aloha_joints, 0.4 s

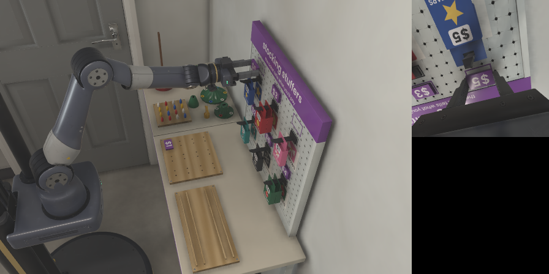R joints -16 38 72 43 -26 -39, 771 138 430, 100 -2 0, 2 100 0, 55. Torso joints 527. Base. Camera 336 -869 1177, 18 68 -71, 97 -26 0
[-0.283, 0.666, 1.254, 0.745, -0.458, -0.687, 0.50, 0.527, 0.000, 0.000, 0.000]

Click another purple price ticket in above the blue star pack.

[-0.282, 0.678, 1.241, 0.751, -0.461, -0.694, 0.41, 0.527, 0.000, 0.000, 0.000]
